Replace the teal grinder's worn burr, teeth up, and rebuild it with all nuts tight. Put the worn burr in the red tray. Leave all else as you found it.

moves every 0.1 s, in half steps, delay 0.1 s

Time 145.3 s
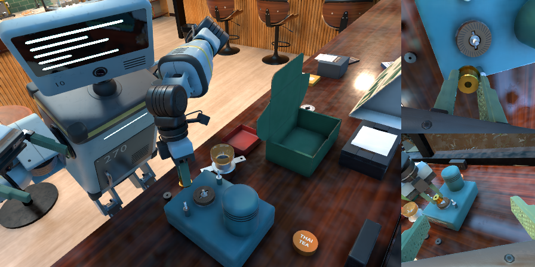C537 R417585343589543485481507402110e320616327 L473625367504598479532479408026e501562449

L434536499492534493500
L435544501497536495500
L439550502502538494500
L443554503506536495500
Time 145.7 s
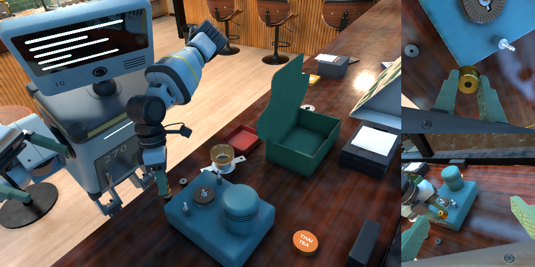C537 R418585343589543486481507402110e320616327 L458634367502596473506473404026e498565444

L451560504512534495500
L458562506516532495500
L467564507520528496500
L473564506524524497500
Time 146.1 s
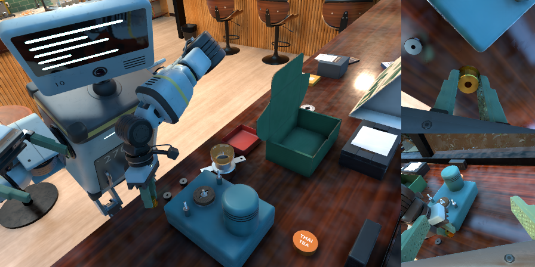C537 R418585342589543485481507402110e320615327 L448647368500598483480483403026e495572434

L481558507523520499500
L488550505517516499500
L495540503511512499500
L498530501507506498500
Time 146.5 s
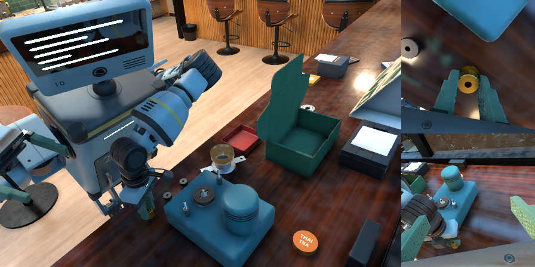C537 R418585342589543485481507402110e320615327 L444659369500600498466498406026e492580426

L499516502502502499500
hold
hold
L500502500500500500540
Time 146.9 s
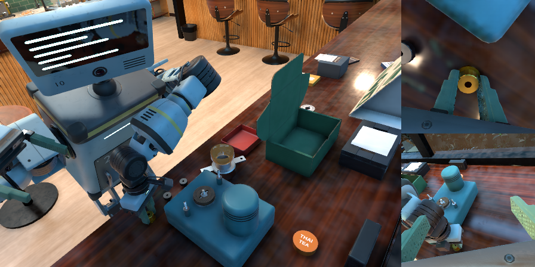C537 R418585342589543485481507402110e320616327 L444662369500600500465500406026e491581425

L500502500500500500540
L500500500500500500532
hold
hold
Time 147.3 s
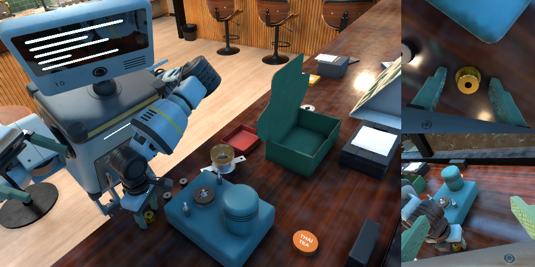C537 R418585342589543486481507402110e320616327 L444662370500600500465500406066e491582425

hold
hold
hold
L500496500
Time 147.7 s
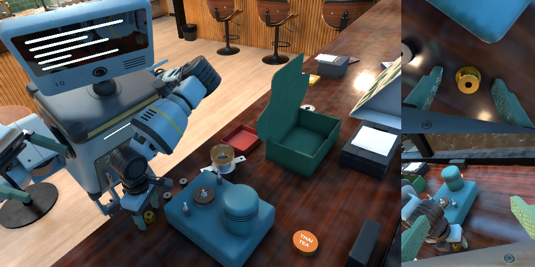C537 R418585342589543486481507402110e320616327 L444662370500600500465500406068e491581425

L500478500498502499500
L502460499496506501500
L509446497485512500500
L516442495478518497500
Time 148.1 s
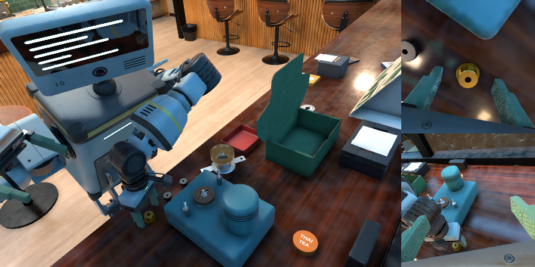C537 R417585342589543485481507402110e320616327 L445656369500600497462497408068e493578429

L523442494474522496500
L529448494475526494500
L537452495477528493500
L541454496482530490500
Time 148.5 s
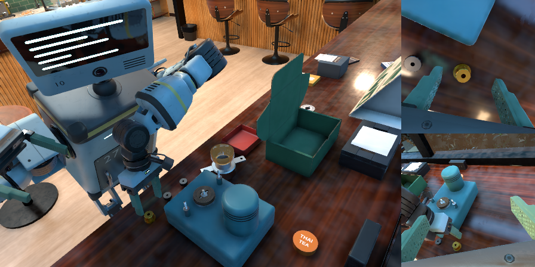C537 R418585343589543486481507402110e320616327 L450644368501597478446482418068e500572438

L547456497489530488500
L551460499496532486500
L552462499498534485500
L554466500500532485500e518494529
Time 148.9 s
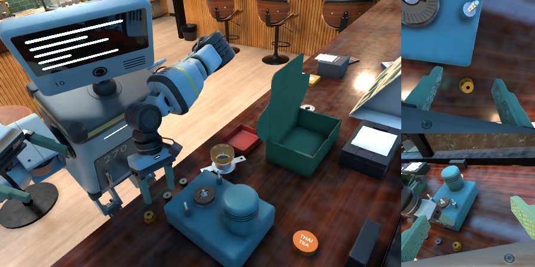C537 R418585343589543486481507402110e320616327 L460635367503595470426482435068e505571446

L558468501504532487500
L560472503508532486500
L561478504512530489500
L563482505515528492500
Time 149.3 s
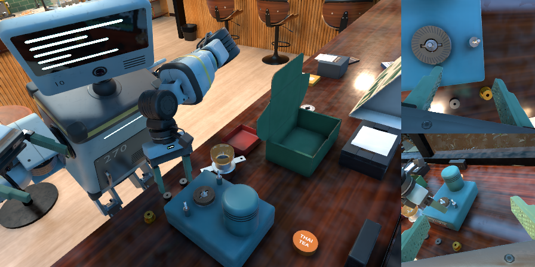C537 R418585343589543486481507402110e320616327 L473628368506596473411492455068e509571450

L559490505514524494500
L549500502510518495500
L533510502507512498500
L516516501504506499500
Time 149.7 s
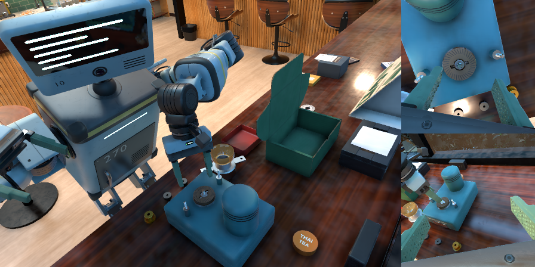C537 R418585343589543486481507402110e320616327 L485627368505598481405499469068e512575451

L506512500
hold
hold
L502518494498502499500
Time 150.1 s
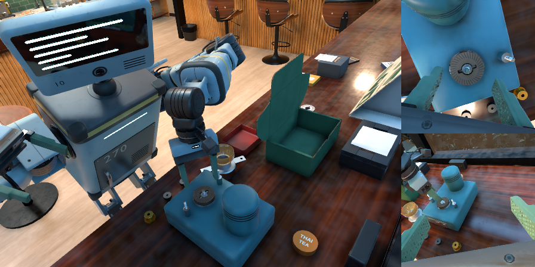C537 R418585342589543485481507402110e320616327 L486628368505598482404500471068e512575450

L503538490
L502548492
L501544496
L501536498
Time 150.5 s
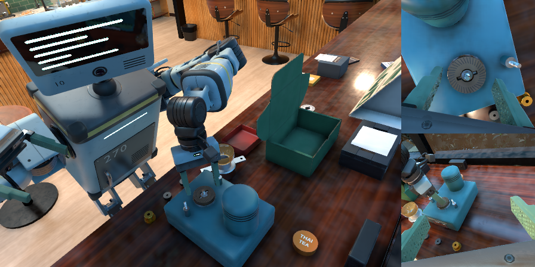C537 R418585342589543486481507402110e320616327 L487636367505598481404500472068e514580449

L500526500
L500514500
hold
L500500500
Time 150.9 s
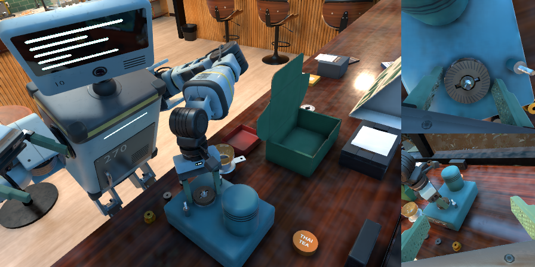C537 R418585342589543485481507402110e320616327 L487641367505598481404500472068e514581448

hold
L500500500500500500476
hold
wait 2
L500496500
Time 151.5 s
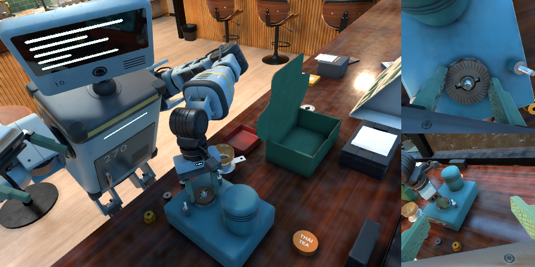C537 R418585342589543485481507402110e320616327 L487641367505598481404500472056e514581448

L500480500
L501460502
L505438510496496499500
L511426524490490497500e499458539
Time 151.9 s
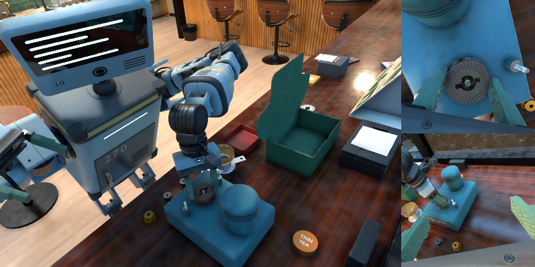C537 R418585342589543486481507402110e320616327 L487635367505598481404500472056e514578450

L523436549485486495500
L535456571481482494500
L543476584479480494500
L545492587481478494500
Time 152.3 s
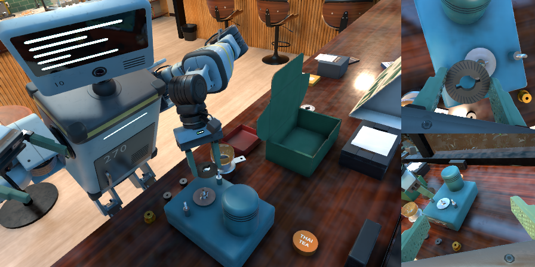C537 R418585342589543486481507402110e320616327 L493623379512594470408499461056e519572470

L544504589489476497500e523504603
L542510590494474500500e522520592
L542516590498474501500e524536585
L542522590501474502500
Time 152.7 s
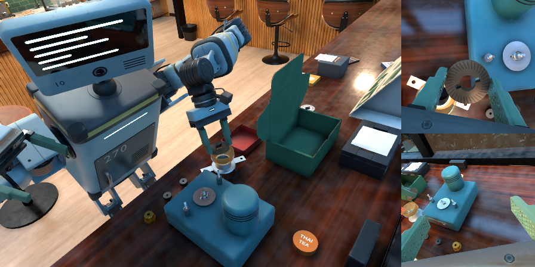C537 R417585342589543486481507402110e320616327 L502624399520591464417496445056e524576491

L542524590503474503500
L541526592505472504500e508542578
L539530591509472505500e508550571
L537536591512474508500
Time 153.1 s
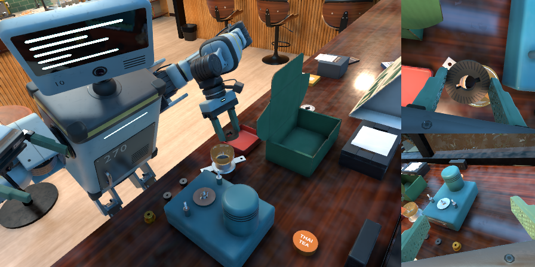C537 R418585342589543486481507402110e320616327 L511630419525592471430496429056e526586508

L535536586514478510500
L532536581515480511500
L527534569514484510500
L522534559512488510500
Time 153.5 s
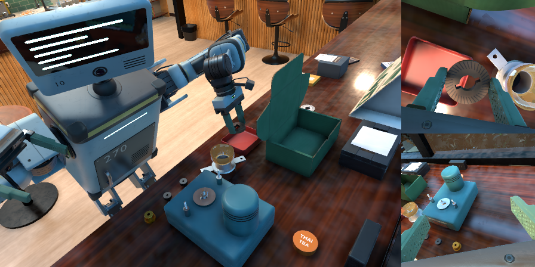C537 R418585343589543486481507402110e320616327 L519638437521596484443499418056e525595522

L519532548508490509500
L514528536505492506500
L509524524
L505520512502498501500
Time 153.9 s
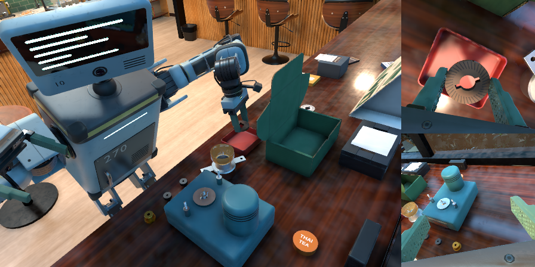C537 R418585343589543486481507402110e320616327 L522644446517598490448500414056e523601528

L501510504
hold
L500500500
hold
L500502500
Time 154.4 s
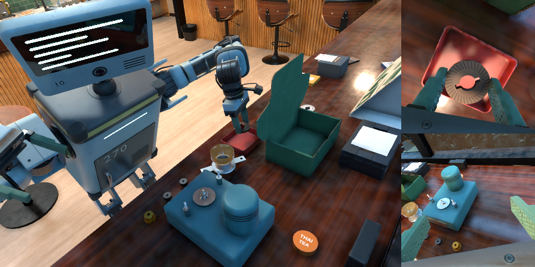C537 R418585342589543485481507402110e320616327 L523647447517598491449500414056e523601529

L499514496
L500528492e502498492
L500540492
L499546496
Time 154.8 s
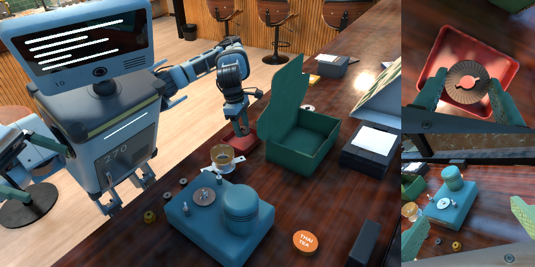C537 R418585342589543485481507402110e320616327 L523652446517598491449500414056e524602528

L499544498
L500536500
L500526500
L500520500
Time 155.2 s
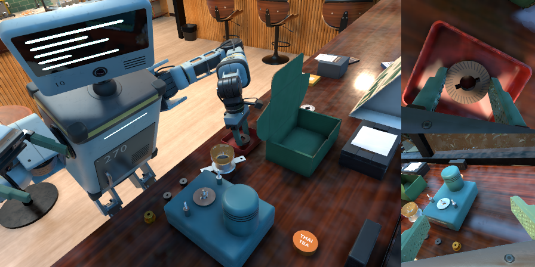C537 R418585342589543485481507402110e320616327 L523661446517598490449500414056e524605528

L500510500
hold
hold
L500500500500500500500
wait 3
L500500500500500500510
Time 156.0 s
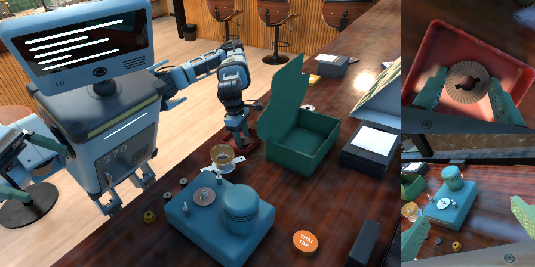C537 R418585343589543486481507402110e320616327 L523662446517598490449500414056e524605528

L500500500500500500507
hold
hold
L500492500
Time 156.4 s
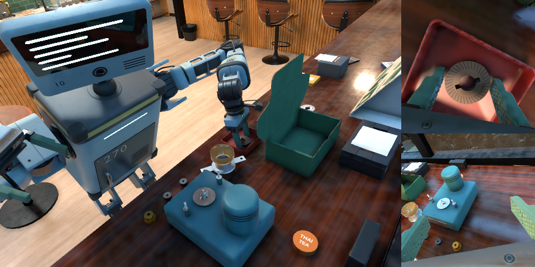C537 R418585342589543486481507402110e320616327 L523662446517598490449500414063e524605528

L500474500
L502454507501498498500
L511434520497498495500
L528428538495500488500
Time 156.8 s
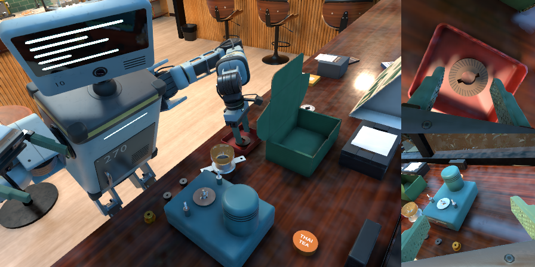C537 R418585342589543486481507402110e320616327 L524652447518598489450500414063e523604530

L551440557495500482500
L569458569498498479500
L578472572503496478500
L583480571506496479500
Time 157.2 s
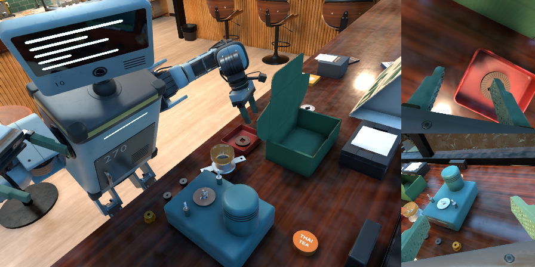C537 R418585343589543486481507402110e320616327 L537642461533594488451506413063e515609543

L585488572508496486500
L585494572509496490500
L585500570511498493500
L587504566507498496500
